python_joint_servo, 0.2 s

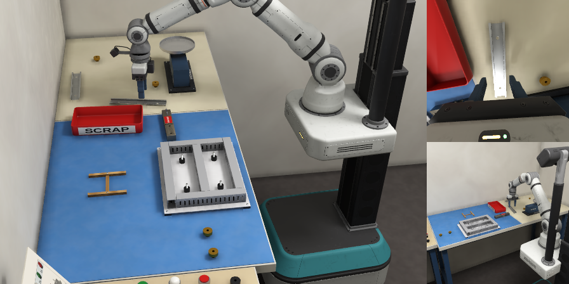R joints 10 42 77 1 61 3, 689 -111 904, 0 1 -100, -23 -97 -1, 51. Torso joints 431. Base. Camera 821 1727 1959, -17 -80 -57, -98 20 0
arm.servo_j([0.178, 0.735, 1.337, 0.011, 1.072, 0.051])
arm.gripper.move(0.051)
torso.move(0.431)
base.move(0.000, 0.000, 0.000)

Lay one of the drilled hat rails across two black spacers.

arm.servo_j([0.179, 0.759, 1.350, -0.001, 1.034, 0.066])
